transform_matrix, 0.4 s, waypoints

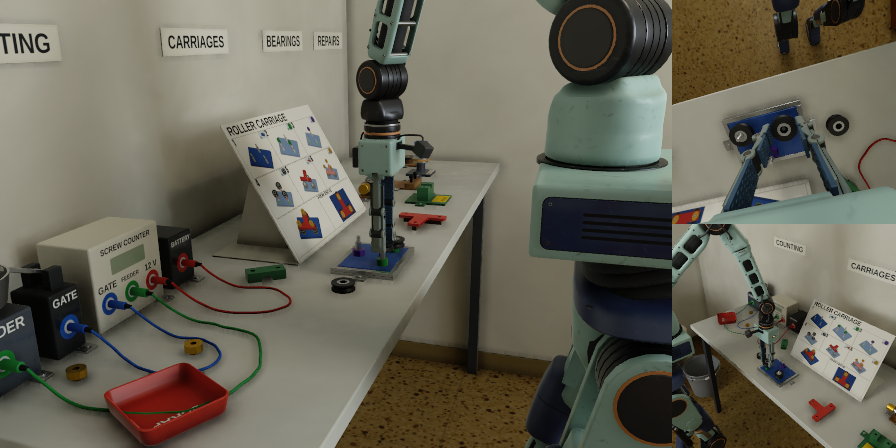R 373 -214 868, 0 0 -100, 0 100 0, 40. Base. Camera 68 826 1206, 34 -90 -28, -94 -35 -3
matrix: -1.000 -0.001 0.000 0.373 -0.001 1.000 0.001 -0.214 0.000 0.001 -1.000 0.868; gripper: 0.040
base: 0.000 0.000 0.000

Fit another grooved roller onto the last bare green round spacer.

matrix: -1.000 0.009 -0.002 0.373 0.009 1.000 -0.007 -0.214 0.002 -0.007 -1.000 0.851; gripper: 0.030
